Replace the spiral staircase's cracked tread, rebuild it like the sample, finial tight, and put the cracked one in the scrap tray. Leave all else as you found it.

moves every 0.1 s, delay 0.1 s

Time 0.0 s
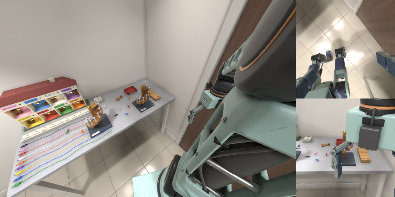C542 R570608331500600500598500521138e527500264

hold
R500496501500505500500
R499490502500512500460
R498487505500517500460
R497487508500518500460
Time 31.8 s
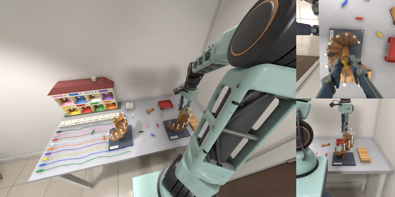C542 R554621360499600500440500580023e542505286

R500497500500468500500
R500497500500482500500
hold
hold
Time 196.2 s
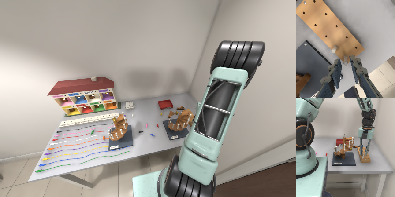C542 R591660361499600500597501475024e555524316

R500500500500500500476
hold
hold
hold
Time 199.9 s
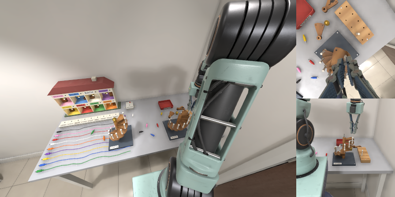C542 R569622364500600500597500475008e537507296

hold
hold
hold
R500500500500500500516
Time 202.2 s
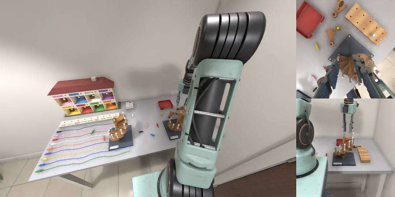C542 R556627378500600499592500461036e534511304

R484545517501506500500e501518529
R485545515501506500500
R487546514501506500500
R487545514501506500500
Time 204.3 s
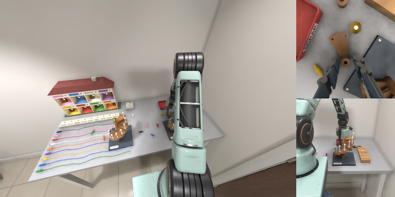C542 R545673389500600500584500445036e533536335

hold
hold
hold
hold
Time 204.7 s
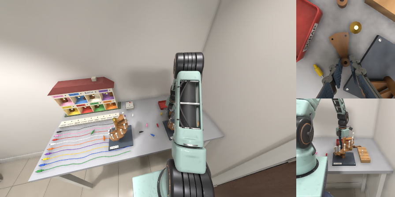C542 R545673389500600500584500445020e533536335

hold
hold
R500491500
R500480500
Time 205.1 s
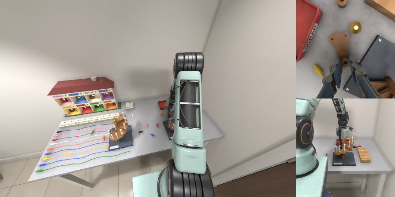C542 R545673389500600500584500445020e533536335

R501467499
R501458497
R501451496500499500500
R501448495
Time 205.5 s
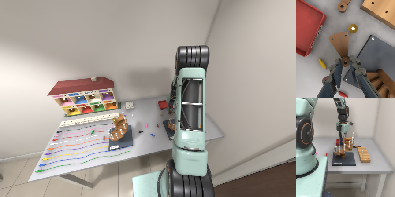C542 R546660389500600500584500445020e532528328

R502446493
R503447489
R504450485499499500500
R505451481
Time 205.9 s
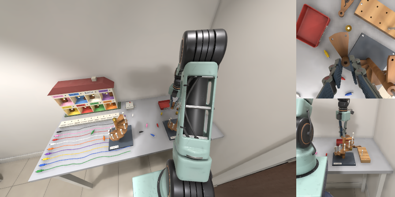C542 R547637386500600501584501446020e531517315

R508455473
R510462466
R512476461
R511491462499499500500
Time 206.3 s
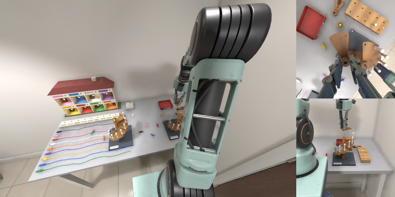C542 R550618374500600501585501447020e530507298

R508502470
R506507479
R503506490
hold
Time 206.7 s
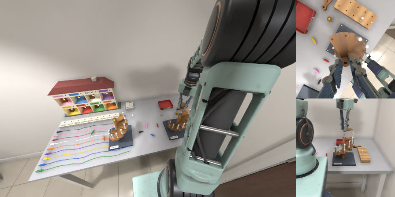C542 R554617361500600500585500448020e530504288

hold
hold
hold
R500504500
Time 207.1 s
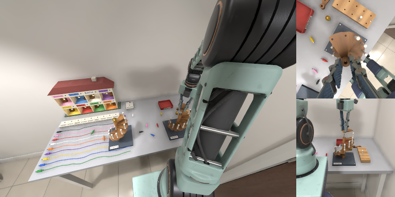C542 R554617360500600500585500448020e530504288

R500509500500499500500
R501511501
R500509500
hold
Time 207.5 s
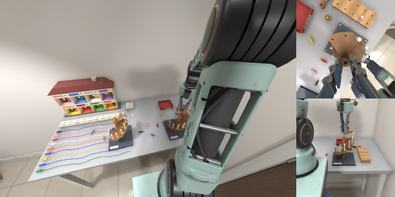C542 R554621361500600500586500449020e531504289

R500501500
hold
hold
R500506500
R500511500
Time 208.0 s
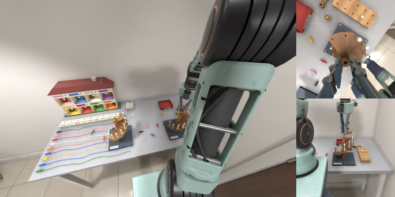C542 R554621361500600500586500449020e531504290

R500513500
R500511500
R500507500
hold
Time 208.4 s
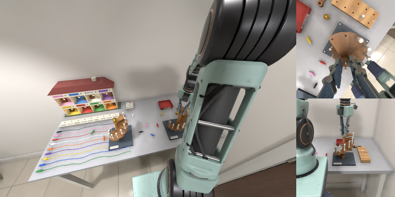C542 R554626361500600500586500448020e531505293

hold
R500500500500500500516
hold
hold
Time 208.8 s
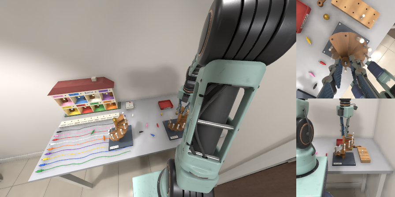C542 R554627361500600500586500449022e531505293

hold
hold
hold
R500491500
R500480500500500500488
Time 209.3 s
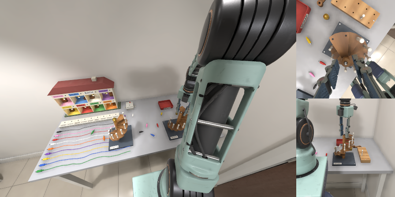C542 R554627361500600500586500449036e531505293

R503469501500498500500
R508463502500497500500
R518465505499496501500
R529472508499495501500
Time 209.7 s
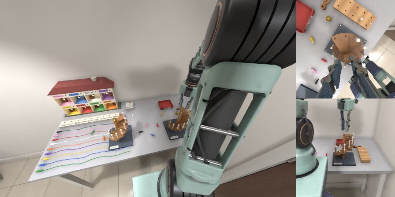C542 R555615361500600500587500451024e531504287

R539492511500495500500
R544510513500494500500
R542526512500494500500
R537536511500494500500
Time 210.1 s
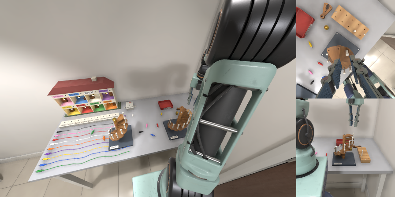C542 R571610366499600500591501458024e535506294

R530543509501495499500
R523547507501495499500
R517550505501494499500
R513551504501494499500
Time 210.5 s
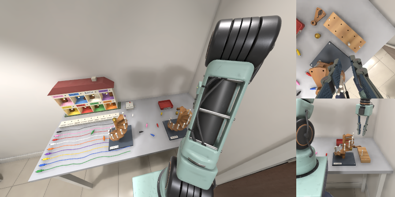C542 R584627370499600499594501465024e543513307

R509548503501495499500
R505543502500495500500
R503533500
R501522500501498500500
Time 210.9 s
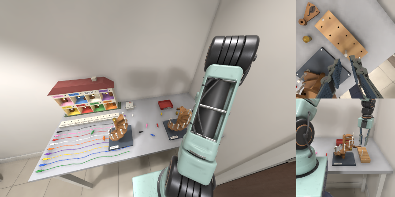C542 R589648371499600499596501473024e550522317

R499511500
hold
hold
hold
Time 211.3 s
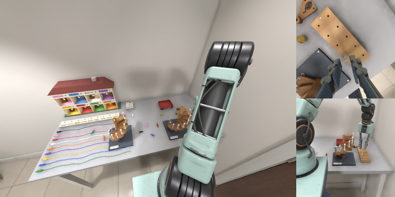C542 R589654371499600500597501475024e552524319

R500506500
R500513500500500499500
R500515500
R500513500
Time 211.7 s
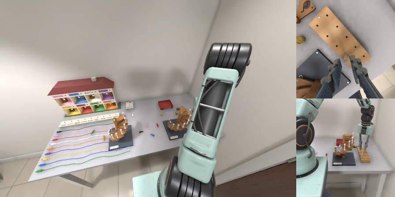C542 R589658371500600500597500475024e552525320

R500508500
hold
hold
R500500500500500500476
hold
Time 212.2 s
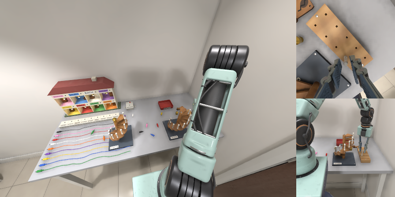C542 R589660371500600500597500475024e553527322

hold
hold
hold
hold
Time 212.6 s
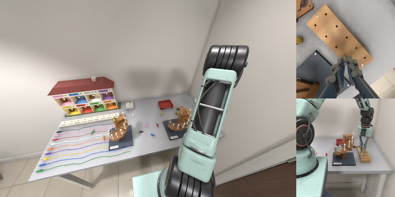C542 R589660371500600500597500475009e553527322

hold
hold
R500491500
R500480500
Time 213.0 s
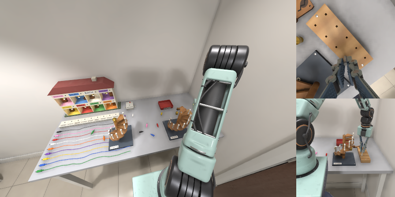C542 R589660371500600500597500475008e553527322

R498469500
R496462500
R491455500
R486450500
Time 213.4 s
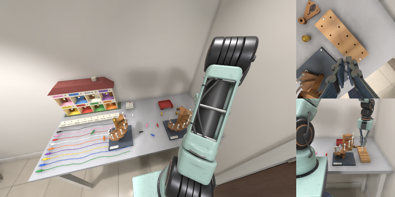C542 R588646371500600501597500475008e549521316

R481449501
R477450501
R473453501
R471457501
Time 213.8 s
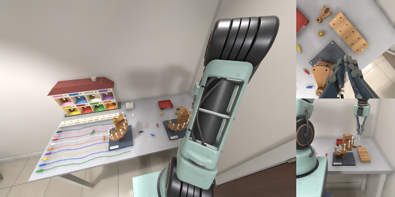C542 R579624371500600501597500475008e541512305

R472465501
R475474501
R482490501
R489502501
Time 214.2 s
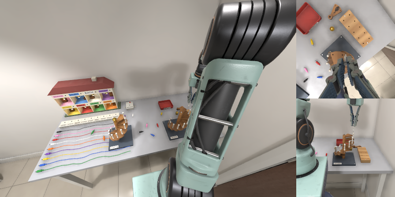C542 R567610372500600500597500475008e535507297

R495505500
R498502500
hold
hold
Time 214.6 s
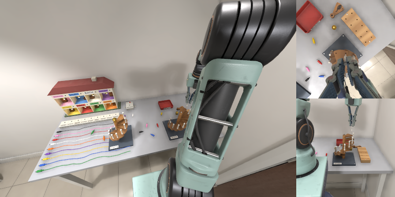C542 R565611372500600500597500475008e534507297

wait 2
R501506500
R501512500
R500513500
R500508500
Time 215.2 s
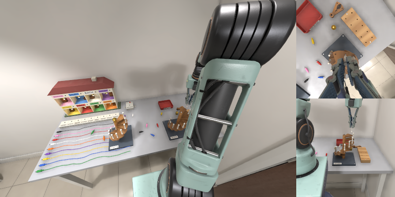C542 R566614371500600500597500475008e535507298

R500504500
hold
hold
hold
R500505500
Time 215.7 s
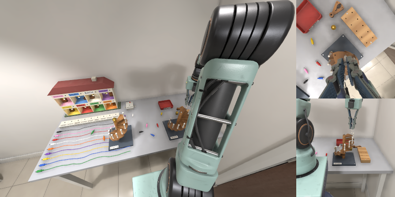C542 R566616372500600500597500475008e535508298

R500509500
R500510500
R500508500
hold
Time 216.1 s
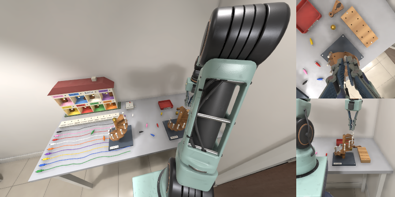C542 R566619371500600500597500475008e535508300

hold
hold
R500500500500500500516
hold
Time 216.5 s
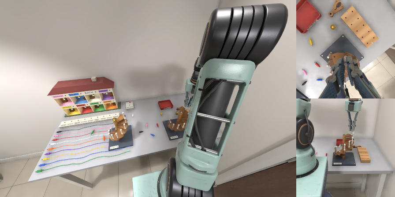C542 R566620371500600500597500475008e535509300

hold
hold
hold
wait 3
R500491500500498500500
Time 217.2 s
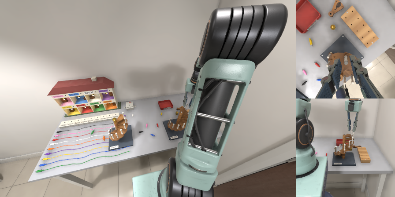C542 R566620371500600500597500475024e535509300

R500482501500496500515
R500476503500492500500
R500476506500487500500
R499486513500485500500
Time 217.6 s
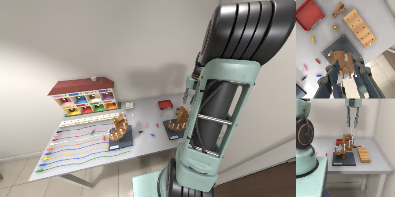C542 R566612372500600500599500484039e535508298

R499500518500485500500
R499514520500484500500
R500522519500483500500
R500526518500483500500
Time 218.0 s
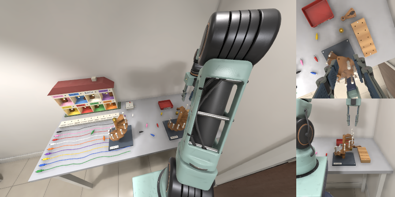C542 R565613380500600500600500508039e536510302

R499528517500483500500
R499528515500482500500
R500528513501482500500
R500528513501483500500
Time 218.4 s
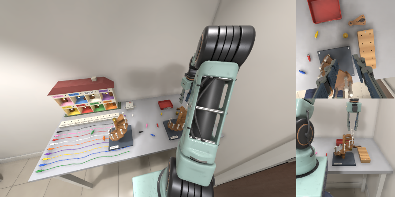C542 R565626387499600499594501534039e540516312

R499528513501483500500
R499529512500483500500
R500529511500483500500
R499530511501482500500
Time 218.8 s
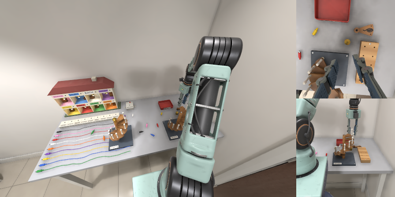C542 R564638392499600499582501557039e543522319

R499530510501482500500
R500529510501483500500
R500529509500483500500
R499531507500482500500
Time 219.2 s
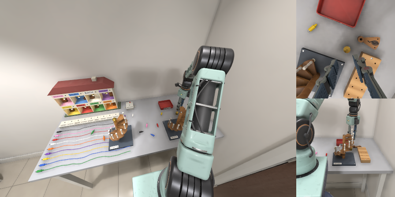C542 R564651397499600500564501577039e547529326

R500530506501483500500
R500525503501486500500
R500519501501490500500
R499510500500494500500
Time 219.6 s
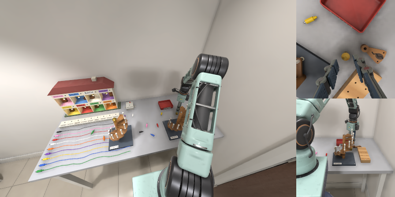C542 R564663398499600500544501590039e550537332

hold
hold
R500505501
R500511501
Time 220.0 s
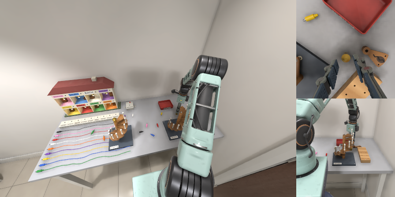C542 R564665399499600499541501591039e551538333

R500515501
R500515501
R500514500
R500511500
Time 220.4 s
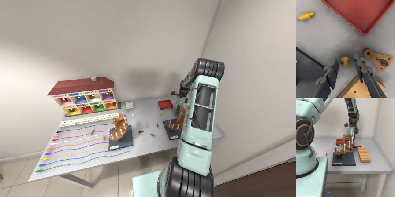C542 R564671399499600499541501591039e552542335

R500506500
hold
hold
R499500500500500499461
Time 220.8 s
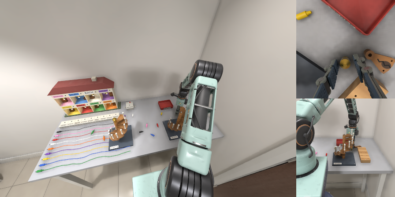C542 R564674399499600499541501591039e552544336

hold
hold
hold
hold
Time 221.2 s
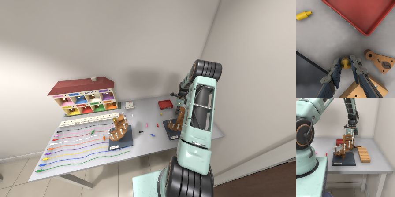C542 R564674399500600499541501591024e551544336

hold
hold
hold
R500491499
R500481499500499500500
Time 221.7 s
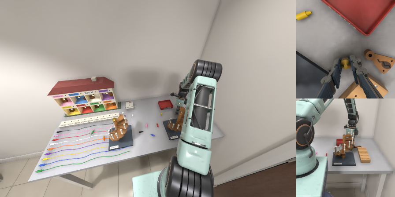C542 R564674399500600499541501591023e551544336

R500469499501497500500
R499460497500496500500
R498453494499496500500
R498449492499496500500
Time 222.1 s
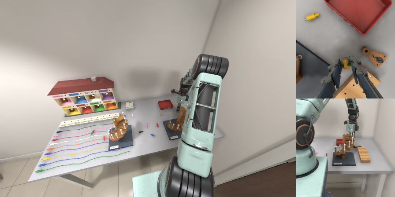C542 R563661398500600500538500593023e550536331

R497449489500495500500
R496451485500495501500
R495452482499495500500
R494453478499495500500
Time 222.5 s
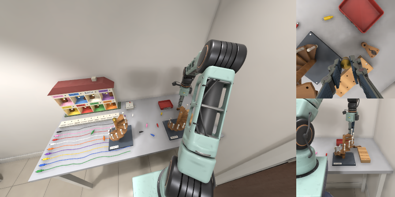C542 R562640394500600501531499595023e548523319

R492457474499496500500
R492460469499496500500
R491466464499495500500
R489474460499495500500
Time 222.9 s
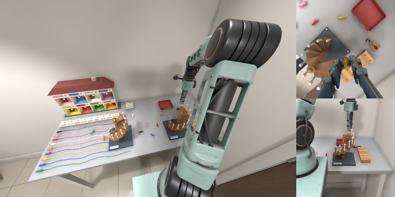C542 R559620382501600500525500597023e543512304

R488488459499496501500
R489501461499496501500
R493510472499497500500
R496511484
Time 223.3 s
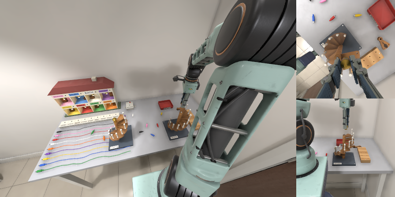C542 R555614365500600500518500598023e537504288

R498508493499499500500
hold
hold
hold
